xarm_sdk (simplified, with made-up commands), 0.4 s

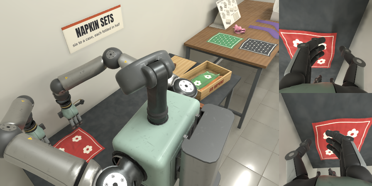R 613 -10 101, 0 -1 -100, -99 16 0, 41, tips 0 -49 145, 23 9 147, 0 9 147, -23 9 146. L 644 182 100, 1 -1 -100, 99 -15 1, 40, tips 0 49 145, 23 -9 147, 0 -9 146, -23 -9 147. Base. Camera -172 383 934, 47 -61 -64, -83 -55 -9
right.set_servo_cartesian([612.6, -9.6, 100.7, 179.9, -0.3, -99.1])
right.set_gripper_position(274)
right.move_thumb(0.0, -49.3, 144.9)
right.move_index(23.0, 9.2, 146.6)
right.move_middle(0.0, 9.1, 146.9)
right.move_ring(-23.0, 9.2, 146.3)
left.set_servo_cartesian([644.4, 182.2, 100.3, 179.6, 0.3, 81.3])
left.set_gripper_position(272)
left.move_thumb(0.0, 48.7, 145.2)
left.move_index(23.0, -9.2, 146.6)
left.move_middle(0.0, -9.4, 146.2)
left.move_ring(-23.0, -9.3, 146.6)
base.move(0.0, 0.0, 0.0)

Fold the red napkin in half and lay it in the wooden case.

right.set_servo_cartesian([621.2, -19.1, 59.5, 179.9, -0.4, -98.6])
right.set_gripper_position(278)
right.move_thumb(0.0, -49.7, 144.9)
right.move_index(23.0, 9.5, 146.8)
right.move_middle(0.0, 9.3, 147.0)
right.move_ring(-23.0, 9.5, 146.4)
left.set_servo_cartesian([646.9, 173.4, 59.9, 180.0, -0.3, 81.8])
left.set_gripper_position(278)
left.move_thumb(0.0, 48.9, 144.9)
left.move_index(23.0, -9.6, 146.8)
left.move_middle(0.0, -9.7, 146.3)
left.move_ring(-23.0, -9.6, 146.7)
